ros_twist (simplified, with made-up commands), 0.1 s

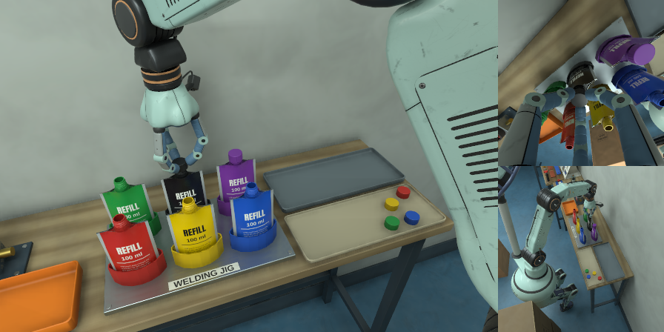R 501 82 172, 0 0 -100, -100 -2 0, 21, tips 0 -19 145, 13 8 145, -18 10 146. Camera 33 278 523, 63 -48 -61, -63 -77 -4

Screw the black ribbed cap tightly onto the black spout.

twist: {linear: {x: -0.001, y: -0.001, z: -0.016}, angular: {x: 0.00, y: 0.00, z: -0.44}}
gripper: {position: 0.006}
thumb: {thumb_x: 0.000, thumb_y: 0.000, thumb_z: 0.000}
index: {index_x: 0.000, index_y: 0.000, index_z: 0.000}
middle: {middle_x: 0.000, middle_y: 0.000, middle_z: 0.000}
